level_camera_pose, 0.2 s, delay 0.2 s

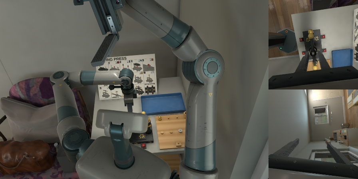R -107 216 422, -15 -9 -98, 22 97 -12, 128. L -100 1055 1003, 0 100 0, -6 0 100, 37. Base. Camera 2119, -5 66 75, 100 7 0
R473554356485491402522597488128 L475764501500600500494500600037 B500500500

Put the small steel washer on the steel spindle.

R473554355 L495759501500600500513500599037
